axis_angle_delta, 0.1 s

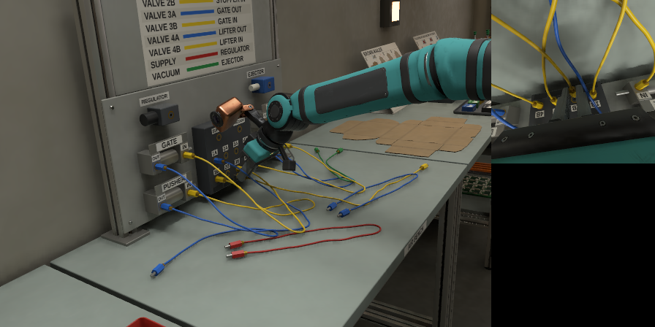R 828 334 73, 53 35 -77, -55 83 0, 12. Camera -236 702 472, 90 -31 -31, -35 -93 -7

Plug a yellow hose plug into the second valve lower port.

position: 0.7 0.2 -0.1; gripper: 0.0
